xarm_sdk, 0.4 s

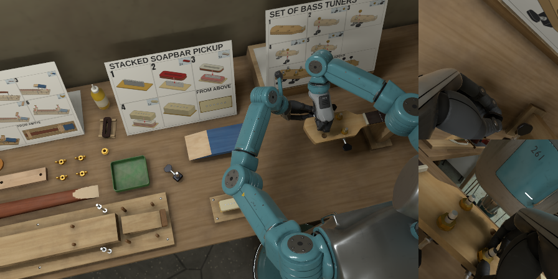R 456 -11 152, -4 2 -100, -100 0 4, 10, tips 17 28 107, 18 63 108, 6 44 74. L 506 -15 132, -23 -97 -11, 0 -11 99, 0, tips 16 -39 124, 24 -54 125, 6 -54 125. Base. Camera 51 449 1273, 35 -8 -93, -22 -98 0
right.set_servo_cartesian([456.1, -10.8, 151.9, 177.7, 1.3, -90.1])
right.set_gripper_position(87)
right.move_thumb(17.3, 28.5, 107.1)
right.move_index(17.7, 62.7, 108.0)
right.move_middle(5.8, 43.8, 73.8)
left.set_servo_cartesian([506.4, -14.5, 132.2, 96.3, 1.4, -13.2])
left.set_gripper_position(0)
left.move_thumb(15.6, -39.0, 124.3)
left.move_index(24.1, -53.7, 125.3)
left.move_middle(6.4, -54.2, 125.4)
base.move(0.0, 0.0, 0.0)

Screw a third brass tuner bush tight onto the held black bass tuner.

right.set_servo_cartesian([458.4, -12.2, 150.2, 178.7, 0.1, -118.9])
right.set_gripper_position(56)
right.move_thumb(17.6, 32.0, 105.1)
right.move_index(18.9, 55.9, 105.7)
right.move_middle(6.2, 44.0, 73.7)
left.set_servo_cartesian([506.9, -15.0, 132.2, 96.3, 1.5, -13.2])
left.move_thumb(18.3, -54.2, 118.4)
left.move_index(21.8, -47.0, 122.4)
left.move_middle(5.3, -43.3, 119.6)
